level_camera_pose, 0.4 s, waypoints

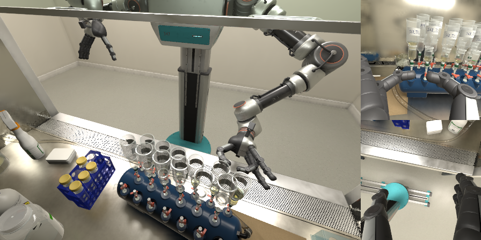R -391 251 788, -5 93 -37, -100 -2 9, 126, tips 0 -75 145, 23 74 147, 0 74 147, -23 74 147. L 155 415 280, -51 -4 -86, -86 -1 51, 17, tips 0 18 129, 23 -100 131, 0 -17 131, -23 -100 131. Base. Camera 592, 0 63 77, 100 0 0
R402563447495593463400498509126t500500500i500500500m500500500r500500500 L539604320449496414414499551017t500500500i500500500m500500500r500500500 B500500500

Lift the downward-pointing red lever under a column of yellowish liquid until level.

L543606318456500410410500544017i500497497r500497497
